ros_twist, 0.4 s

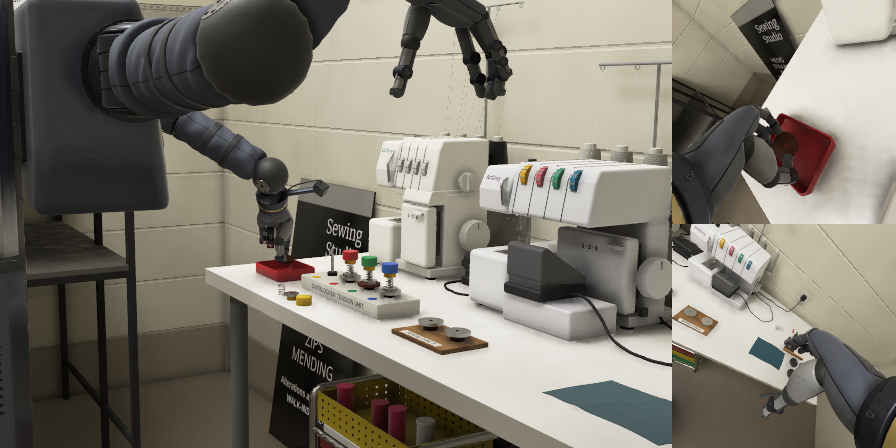R 380 -362 1138, 0 0 -100, 100 0 0, 96, tips 15 -12 123, 21 106 124, 4 106 125, -13 107 122, -28 104 102. L 513 482 771, 0 0 -100, -46 -89 0, 20, tips 17 -22 107, 17 -70 107, 6 -45 63, -10 -43 55, -22 -42 51. Base. Camera -169 -1252 1134, 42 90 -15, 91 -42 1

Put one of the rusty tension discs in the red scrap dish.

right_twist: {linear: {x: 0.000, y: 0.000, z: 0.000}, angular: {x: 0.00, y: 0.00, z: 0.00}}
right_gripper: {position: 0.096}
right_thumb: {thumb_x: 0.000, thumb_y: 0.000, thumb_z: 0.000}
right_index: {index_x: 0.000, index_y: 0.000, index_z: 0.000}
right_middle: {middle_x: 0.000, middle_y: 0.000, middle_z: 0.000}
right_ring: {ring_x: 0.000, ring_y: 0.000, ring_z: 0.000}
right_little: {little_x: 0.000, little_y: 0.000, little_z: 0.000}
left_twist: {linear: {x: 0.003, y: -0.004, z: -0.041}, angular: {x: 0.00, y: 0.00, z: 0.00}}
left_gripper: {position: 0.005}
left_thumb: {thumb_x: -0.003, thumb_y: 0.000, thumb_z: 0.001}
left_index: {index_x: 0.000, index_y: 0.000, index_z: 0.000}
left_middle: {middle_x: 0.000, middle_y: 0.000, middle_z: 0.000}
left_ring: {ring_x: 0.000, ring_y: 0.000, ring_z: 0.000}
left_little: {little_x: 0.000, little_y: 0.000, little_z: 0.000}
cmd_vel: {linear: {x: 0.000, y: 0.000}, angular: {z: 0.000}}
